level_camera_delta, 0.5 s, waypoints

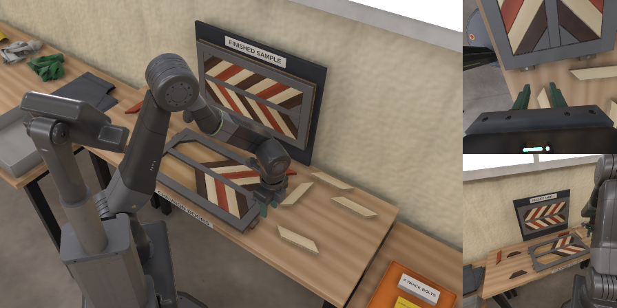R 107 1044 812, 0 100 1, 68 0 74, 39. Base. Camera 1124, -1 70 71, 100 1 0

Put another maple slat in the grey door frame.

R567515447499477500500 B500500500
